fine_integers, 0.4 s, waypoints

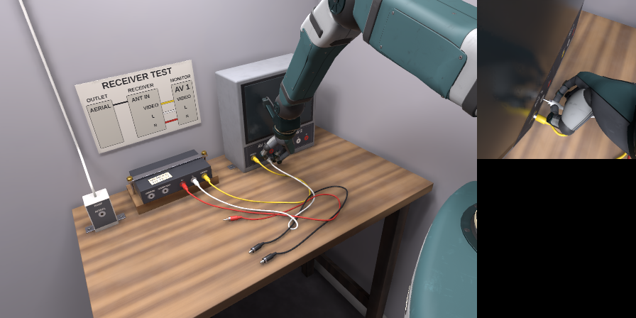R 624 -347 35, 60 32 -73, -34 -73 -59, 0, tips 18 35 106, 21 56 108, 6 45 62. Camera 151 368 568, 54 -66 -52, -80 -59 -8
62436,-34651,3523,-24268,7173,-7099,49,1811,3486,10624,2053,5553,10800,632,4516,6235

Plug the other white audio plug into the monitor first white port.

62633,-34734,3509,-24246,7164,-7111,11,1933,4335,10181,2079,4739,10282,633,4516,6266
